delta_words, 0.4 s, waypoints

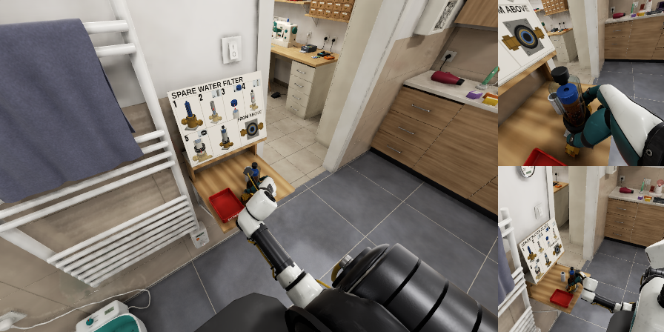R 31 613 525, -45 70 55, 78 1 63, 69, tips 15 5 125, 24 89 126, 6 89 125, -10 41 66, -22 39 59. Base. Head -35 43. Camera 684, 1 69 72, 100 -1 0

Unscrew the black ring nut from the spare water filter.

R left 5 down 3 away 1 tipnear 1 cw 48 close 9t500504500i500494500m500493500r500500500l500500500 B500500500
